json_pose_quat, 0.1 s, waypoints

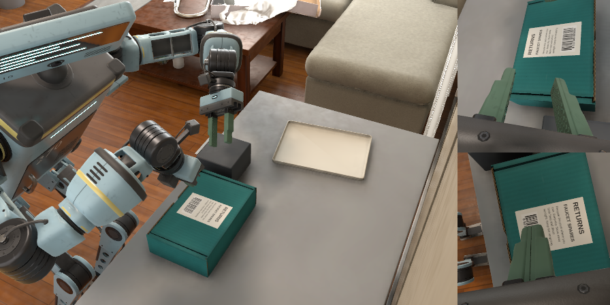R 532 -16 162, 3 48 -87, 100 -1 3, 0. L 531 132 174, 36 -74 -57, -85 0 -53, 40. Base. Camera 1009 -694 949, -37 67 -65, 88 47 -2
{"right": {"position": [0.532, -0.016, 0.162], "rotation": [0.165, -0.684, -0.685, -0.188], "gripper": 0.000}, "left": {"position": [0.531, 0.132, 0.174], "rotation": [0.096, 0.543, -0.701, 0.452], "gripper": 0.040}, "base": [0.000, 0.000, 0.000]}

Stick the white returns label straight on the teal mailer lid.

{"right": {"position": [0.539, -0.022, 0.188], "rotation": [0.164, -0.683, -0.686, -0.188], "gripper": 0.040}, "left": {"position": [0.531, 0.131, 0.173]}}
